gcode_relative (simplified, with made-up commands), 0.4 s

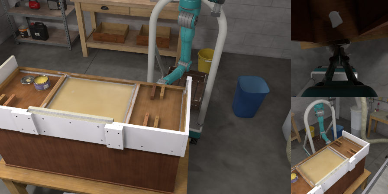R 712 -73 659, 45 2 -90, 4 -100 0, 1. Camera 2028 219 2016, -72 -22 -66, -31 95 2

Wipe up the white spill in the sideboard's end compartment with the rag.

G91 G1 X0.7 Y-2.1 Z-0.3 A0.0 B0.0 C0.0 S0.0
